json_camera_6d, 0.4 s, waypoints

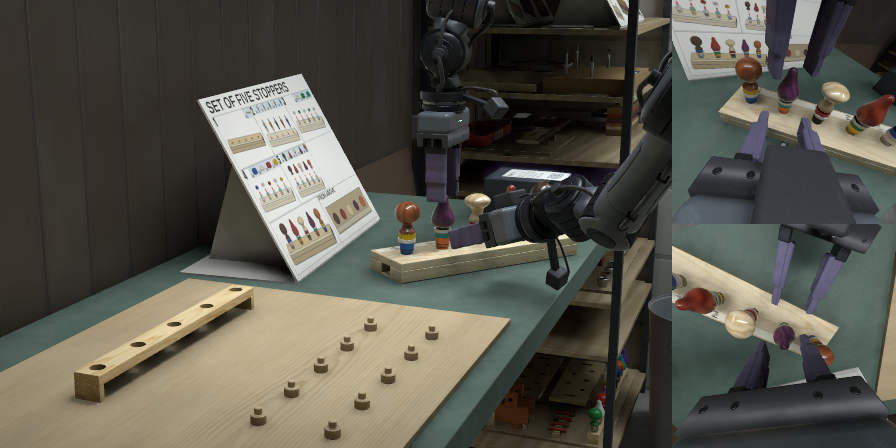R 161 -50 1566, 1 97 23, -44 21 -87, 44. L 198 17 1534, -58 18 80, 78 -15 60, 43. Base. Camera 439, -1 -97 -23
{"right": {"position": [0.161, -0.050, 1.566], "rotation": [0.900, 0.094, -0.427, -0.437, 0.212, -0.874], "gripper": 0.044}, "left": {"position": [0.198, 0.017, 1.534], "rotation": [-0.227, -0.972, 0.054, 0.785, -0.149, 0.602], "gripper": 0.043}, "base": [0.000, 0.000, 0.000]}

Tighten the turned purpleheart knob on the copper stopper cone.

{"right": {"position": [0.162, -0.014, 1.575], "rotation": [0.900, 0.092, -0.426, -0.436, 0.214, -0.874], "gripper": 0.004}, "left": {"position": [0.198, 0.017, 1.534], "rotation": [-0.227, -0.973, 0.054, 0.785, -0.149, 0.601], "gripper": 0.043}, "base": [0.000, 0.000, 0.000]}
